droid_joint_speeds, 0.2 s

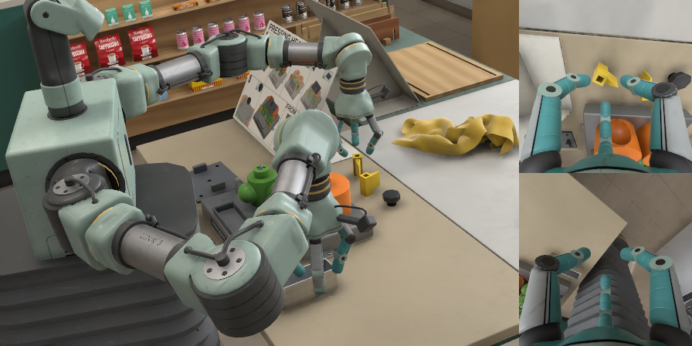R joints 97 60 -80 124 -123 127 2, 388 -281 211, 0 0 -100, -94 -34 0, 51, tips 0 -33 146, 28 17 146, -29 17 147. L joints 86 41 -90 61 -124 104 -54, 612 364 80, 0 0 -100, 75 -66 0, 51, tips 0 33 146, 29 -17 147, -29 -17 147. Torso joints 353. Base. Camera 231 -1276 950, 8 88 -48, 98 -15 -12

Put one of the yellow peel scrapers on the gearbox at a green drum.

[0.00, 0.00, 0.00, 0.00, 0.00, 0.00, 0.00, 0.65, 0.000, 0.000, 0.000, 0.000, 0.000, 0.000, 0.000, 0.000, 0.000, 0.00, 0.00, 0.00, -0.04, 0.01, -0.01, -0.03, 0.64, 0.000, 0.000, 0.000, 0.000, 0.000, 0.000, 0.000, 0.000, 0.000, 0.000, 0.000, 0.000, 0.00]
